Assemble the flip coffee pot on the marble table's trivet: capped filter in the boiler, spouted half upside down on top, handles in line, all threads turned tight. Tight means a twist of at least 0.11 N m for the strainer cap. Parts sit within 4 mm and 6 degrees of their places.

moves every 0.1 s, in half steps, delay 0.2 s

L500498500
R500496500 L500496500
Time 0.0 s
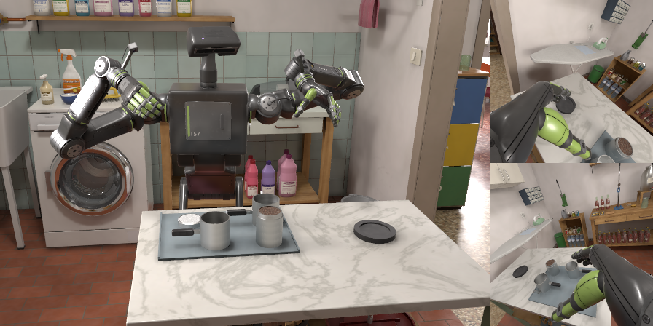C519 R433585615580560499507488401096t515488623i521606624m504606625r487607622l472604602e351624644 L552592617473562426405495531096t515512623i521394624m504394625r487393622l472396602e596584707

R498486499e500488500 L498486499e500486500
R498474499e499474502 L498474499e500472500
R498462499e499464502 L498462499e500462500
R500454500e501456498 L498454499e499456502
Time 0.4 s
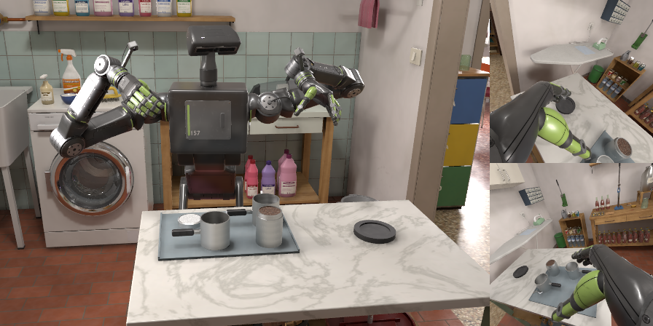C519 R433583615580560499507488401096t515488623i521606624m504606625r487607622l472604602e351623644 L552589617473562426405495531096t515512623i521394624m504394625r487393622l472396602e596583707

R500448500e502450494 L500448500e496450505
R500452500e502454496 L500452500e498454504
R500456500e501456498 L500454500e499456502
R500460500e499460502 L498458499e501460498
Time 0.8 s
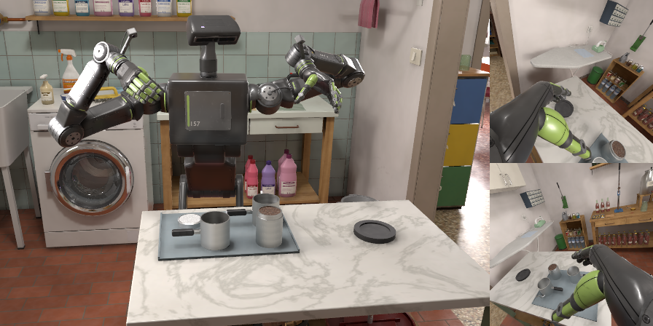C519 R433572615580560499507488401096t515488623i521606624m504606625r487607622l472604602e352613643 L552579617473562426405495531096t515512623i521394624m504394625r487393622l472396602e595573708

R497460501e499462502 L497460501e501462498
R497458501e500460500 L499460502e500462500
R500458500e500460500 L500458500e499460502
R500462500e500462500 L500460500e500462500
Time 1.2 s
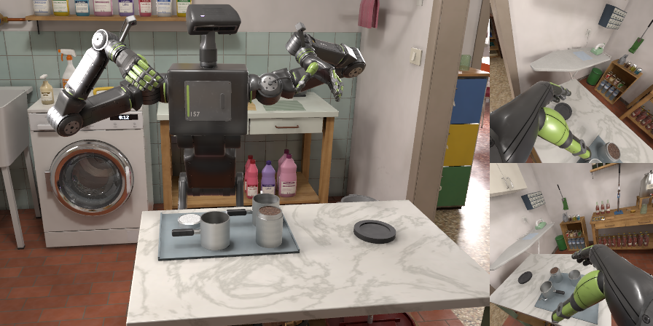C519 R433563615580560499507488401096t515488623i521606624m504606625r487607622l472604602e352604643 L552570617473562426405495531096t515512623i521394624m504394625r487393622l472396602e595564708

R498462499e500464500 L499462502e500462500
R497460501e500460500 L499460502e500460500
R499458502e500460500 L498458499e501460498
R499462502e499462502 L498460499e501462498
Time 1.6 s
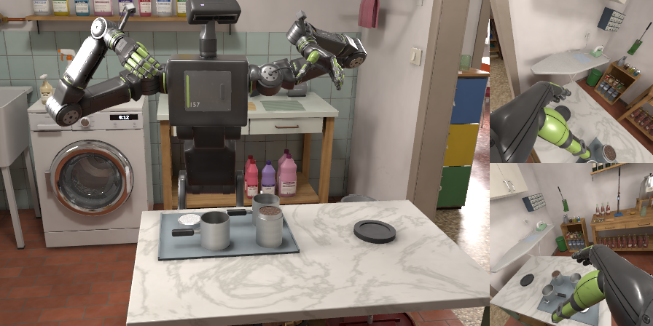C519 R433555615580560499507488401096t515488623i521606624m504606625r487607622l472604602e352595643 L553562617473562426405495531096t515512623i521394624m504394625r487393622l472396602e595556708

R500462500e499464502 L499462502e501464498
R499464502e498466504 L499464502e503466497
R499472502e498472506 L499472502e504474495
R499486502e498486504 L499484502e503486497
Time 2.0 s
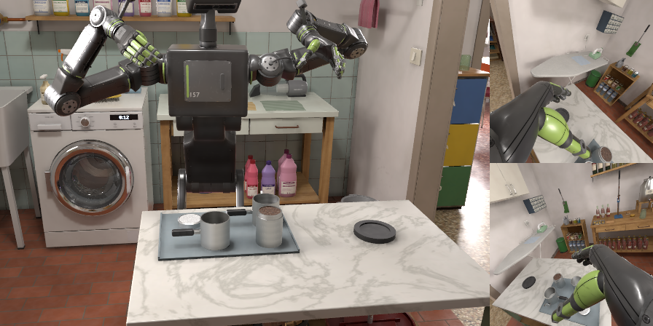C519 R433546615580560499507488401096t515488623i521606624m504606625r487607622l472604602e352587643 L552553617473562427405495531096t515512623i521394624m504394625r487393622l472396602e595547708

R499494502
hold
hold
hold
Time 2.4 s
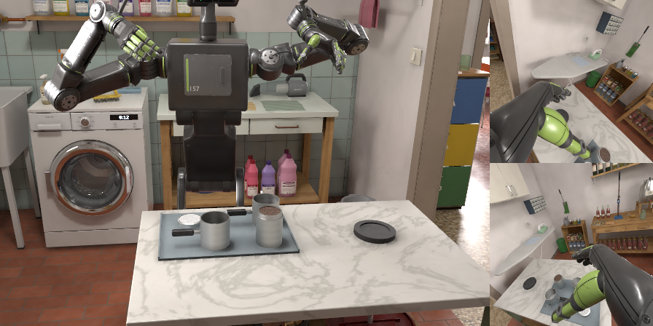C519 R433544615580560499507488401096t515488623i521606624m504606625r487607622l472604602e351583644 L552551617473562427405495531096t515512623i521394624m504394625r487393622l472396602e596543707

hold
B502504499
B509513497
B518526495
L512504492 B525536493
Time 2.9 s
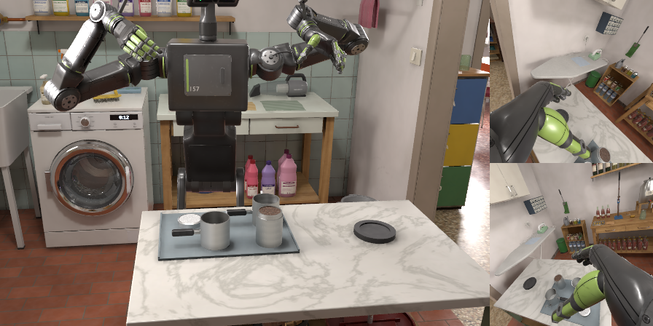C519 R433544615580560499507488401096t515488623i521606624m504606625r487607622l472604602e352583644 L552550617473562426405496531096t515512623i521394624m504394625r487393622l472396602e597543707

B527540492
B526538492
B520529494
B510515497
